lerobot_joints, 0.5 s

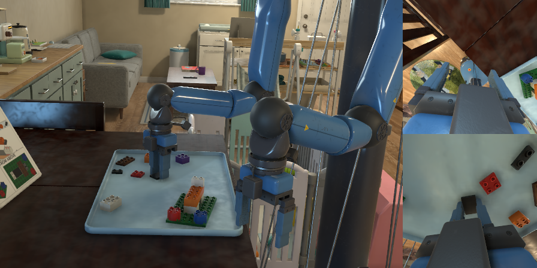R joints 14 -2 102 0 -99 -21, 411 -300 19, 0 0 -100, 11 -99 0, 31. L joints 0 17 91 0 -109 0, 536 217 100, 0 0 -100, 0 -100 0, 94. Torso joints 843. Base. Camera 1182 784 547, -62 -73 -29, -77 64 4
{"right_j1.pos": 14.2, "right_j2.pos": -2.3, "right_j3.pos": 101.5, "right_j4.pos": -0.1, "right_j5.pos": -99.5, "right_j6.pos": -20.7, "right_grip.pos": 33, "left_j1.pos": 0.2, "left_j2.pos": 17.3, "left_j3.pos": 91.3, "left_j4.pos": 0.0, "left_j5.pos": -108.8, "left_j6.pos": -0.2, "left_grip.pos": 100, "t1.pos": 842.9, "forward.pos": 0.0, "left.pos": 0.0, "turn_left.pos": 0.0}

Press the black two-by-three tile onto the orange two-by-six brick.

{"right_j1.pos": 10.8, "right_j2.pos": -2.2, "right_j3.pos": 104.7, "right_j4.pos": -0.1, "right_j5.pos": -102.7, "right_j6.pos": -20.0, "right_grip.pos": 22, "left_j1.pos": 0.3, "left_j2.pos": 17.3, "left_j3.pos": 91.3, "left_j4.pos": 0.1, "left_j5.pos": -108.7, "left_j6.pos": -0.2, "left_grip.pos": 100, "t1.pos": 843.0, "forward.pos": 0.2, "left.pos": 0.1, "turn_left.pos": 0.0}
